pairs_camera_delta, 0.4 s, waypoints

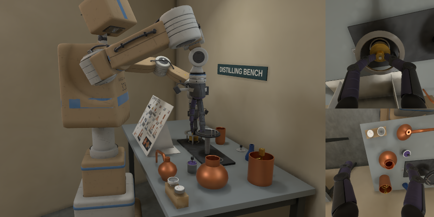R 123 52 916, 0 98 21, -14 -20 97, 126, tips 0 -74 146, 0 74 147. L 185 144 1507, 1 98 20, 15 20 -97, 16, tips 0 18 146, 0 -15 146. Base. Camera 525, -1 -98 -21

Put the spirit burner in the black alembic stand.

R: position x=+0 y=+0 z=+0 rotation rx=+0.0 ry=+0.0 rz=-0.1 | L: position x=+0 y=+10 z=+2 rotation rx=+0.2 ry=+0.5 rz=+0.4 grip=-14 thumb thumb_x=+0 thumb_y=-9 thumb_z=-3 index index_x=+0 index_y=+13 index_z=-5 | base forward=+0 left=+0 turn_left=+0.0
